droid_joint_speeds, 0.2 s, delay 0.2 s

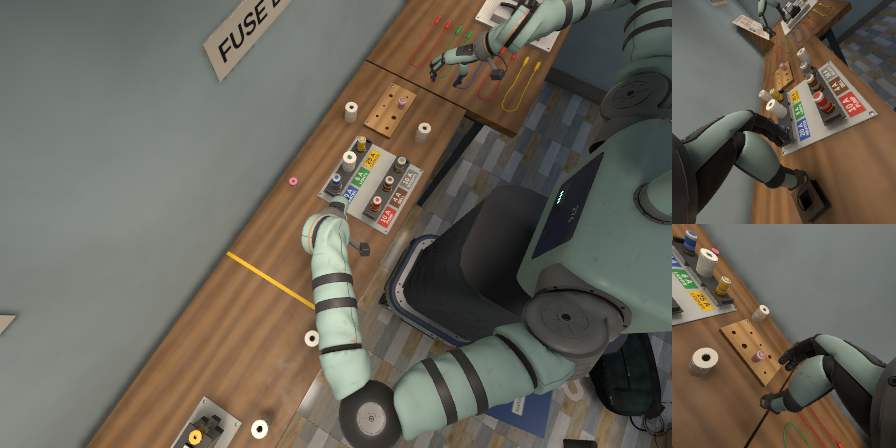R joints 43 96 -43 134 76 -63 73, 426 -299 151, 0 0 -100, 99 16 0, 47, tips 12 10 105, 18 69 106, 3 69 106. L joints 69 71 -67 108 114 -54 -10, 476 174 118, 0 0 -100, -35 94 0, 47, tips 13 -10 105, 17 -69 106, 4 -69 105. Torso joints 250. Base. Camera 370 397 860, 14 -27 -95, -86 -51 2

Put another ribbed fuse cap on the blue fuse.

[0.00, -0.01, 0.00, -0.01, 0.00, 0.00, 0.00, 0.42, 0.000, 0.000, 0.000, 0.000, 0.000, 0.000, 0.000, 0.000, 0.000, -0.23, 0.56, 0.00, 0.33, -0.36, 0.35, 0.50, 0.41, 0.000, 0.000, 0.000, 0.000, 0.000, 0.000, 0.000, 0.000, 0.000, 0.000, 0.000, 0.000, 0.00]
